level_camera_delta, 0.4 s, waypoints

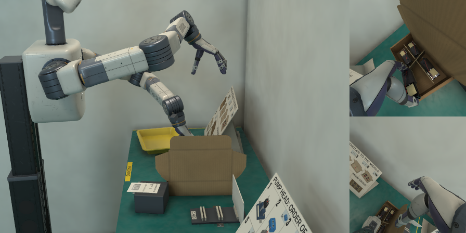R 126 375 1721, 0 100 0, 99 0 13, 96, tips 15 -12 123, 21 106 124, 4 106 125, -13 107 122, -28 104 102. L 15 734 1690, -33 94 -10, -94 -33 8, 85, tips 15 3 124, 24 -98 126, 6 -98 125, -10 -42 56, -22 -42 51. Base. Camera 846, -1 31 95, 100 2 0

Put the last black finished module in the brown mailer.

R499500500500500500500t500500500 L503506475500491502486t500482501i499510501m500510500r500500500l500500500 B500500500
